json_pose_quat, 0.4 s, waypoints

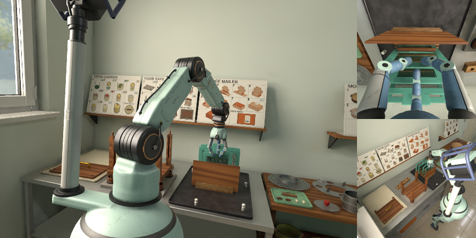R 536 -213 193, 4 -1 -100, 51 86 1, 24, tips 0 -20 147, 17 10 146, -17 10 146. Base. Camera -627 -283 533, 96 25 -14, 26 -97 5
{"arm": {"position": [0.536, -0.213, 0.193], "rotation": [0.019, 0.264, 0.964, 0.003], "gripper": 0.024, "thumb": [0.000, -0.020, 0.147], "index": [0.017, 0.010, 0.146], "middle": [-0.017, 0.010, 0.146]}, "base": [0.000, 0.000, 0.000]}

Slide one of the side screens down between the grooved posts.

{"arm": {"position": [0.537, -0.212, 0.186], "rotation": [0.020, 0.264, 0.964, 0.002], "gripper": 0.011, "thumb": [0.000, -0.012, 0.147], "index": [0.012, 0.007, 0.146], "middle": [-0.011, 0.006, 0.147]}}
